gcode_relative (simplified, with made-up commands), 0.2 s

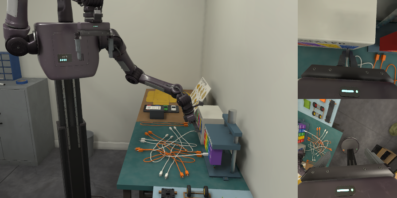R 441 34 592, 0 0 -100, 0 -100 0, 110. L 271 686 86, 23 38 -90, 85 -52 0, 11. Base. Camera 1366 -211 706, -85 44 -29, 45 89 0

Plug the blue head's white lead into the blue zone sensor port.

T1 G91 G1 X-0.1 Y-1.3 Z0.0
T2 G91 G1 X2.1 Y2.2 Z1.6 A0.0 B0.0 C0.0 S0.0
